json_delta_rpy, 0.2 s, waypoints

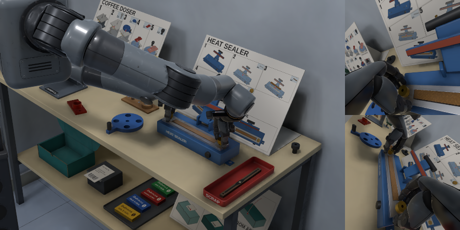R 594 -117 73, 1 -1 -100, 26 97 -1, 35, tips 17 21 124, 26 72 125, 6 73 125, -13 41 67. L 505 98 73, 1 -2 -100, -53 -85 1, 36, tips 17 -20 124, 26 -73 125, 6 -73 125, -13 -40 67. Base. Camera -170 -1378 1001, 37 79 -50, 91 -41 2

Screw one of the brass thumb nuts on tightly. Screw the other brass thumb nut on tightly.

{"right": {"position": {"x": -0.5, "y": 0.9, "z": 0.1}, "rotation": {"roll": 0.2, "pitch": 0.5, "yaw": 21.0}, "thumb": {"thumb_x": -0.1, "thumb_y": 0.1, "thumb_z": 0.0}, "index": {"index_x": 0.1, "index_y": 0.6, "index_z": 0.0}, "middle": {"middle_x": 0.0, "middle_y": -0.3, "middle_z": 0.0}, "ring": {"ring_x": -0.1, "ring_y": 0.1, "ring_z": -0.5}}, "left": {"position": {"x": 1.9, "y": 0.5, "z": 0.0}, "rotation": {"roll": 0.0, "pitch": 0.0, "yaw": 20.8}, "thumb": {"thumb_x": 0.1, "thumb_y": 0.6, "thumb_z": 0.0}, "index": {"index_x": 0.2, "index_y": 0.0, "index_z": 0.1}, "middle": {"middle_x": 0.0, "middle_y": 0.1, "middle_z": 0.0}, "ring": {"ring_x": -0.1, "ring_y": -0.1, "ring_z": 0.0}}, "base": {"forward": 0.1, "left": 0.0, "turn_left": 0.0}}
